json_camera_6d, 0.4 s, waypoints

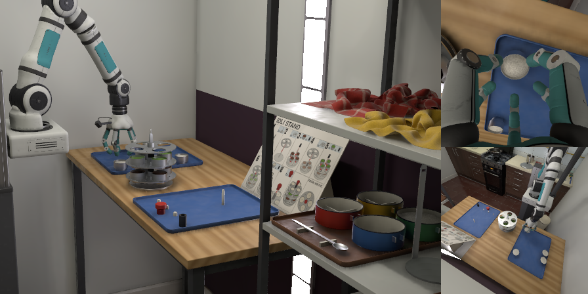R -398 15 2492, 0 98 19, 22 -19 96, 67, tips 0 -41 147, 40 -12 146, 24 34 147, -25 34 147, -39 -13 147. Base. Camera 707, 2 -97 -24
{"arm": {"position": [-0.398, 0.015, 2.492], "rotation": [-0.975, -0.043, 0.218, 0.222, -0.188, 0.957], "gripper": 0.067, "thumb": [0.000, -0.041, 0.147], "index": [0.040, -0.012, 0.146], "middle": [0.024, 0.034, 0.147], "ring": [-0.025, 0.034, 0.147], "little": [-0.039, -0.013, 0.147]}, "base": [0.000, 0.000, 0.000]}

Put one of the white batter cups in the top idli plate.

{"arm": {"position": [-0.400, 0.043, 2.497], "rotation": [-0.975, -0.044, 0.218, 0.222, -0.192, 0.956], "gripper": 0.067, "thumb": [0.000, -0.041, 0.147], "index": [0.040, -0.012, 0.146], "middle": [0.024, 0.034, 0.147], "ring": [-0.025, 0.034, 0.147], "little": [-0.039, -0.013, 0.147]}, "base": [0.000, 0.000, 0.000]}
